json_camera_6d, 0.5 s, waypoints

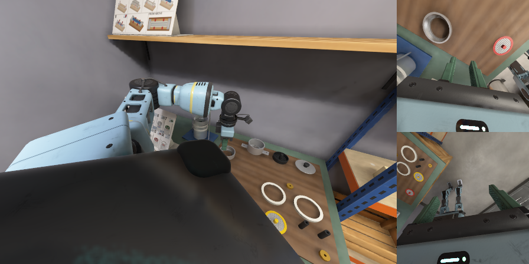R 458 184 -49, 1 79 61, 44 55 -71, 110. L 118 59 610, 0 78 62, -15 61 -78, 31. Base. Head 64 38. Camera 598, 0 -79 -62
{"right": {"position": [0.458, 0.184, -0.049], "rotation": [0.898, -0.273, 0.345, 0.440, 0.549, -0.711], "gripper": 0.110}, "left": {"position": [0.118, 0.059, 0.610], "rotation": [0.989, 0.092, -0.118, -0.149, 0.613, -0.776], "gripper": 0.031}, "base": [0.000, 0.000, 0.000], "head": [1.118, 0.664]}

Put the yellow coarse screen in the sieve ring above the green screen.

{"right": {"position": [0.458, 0.184, -0.049], "rotation": [0.898, -0.273, 0.345, 0.440, 0.549, -0.711], "gripper": 0.110}, "left": {"position": [0.225, 0.177, 0.507], "rotation": [0.989, 0.091, -0.119, -0.150, 0.606, -0.781], "gripper": 0.031}, "base": [0.000, 0.000, 0.000], "head": [1.116, 0.664]}
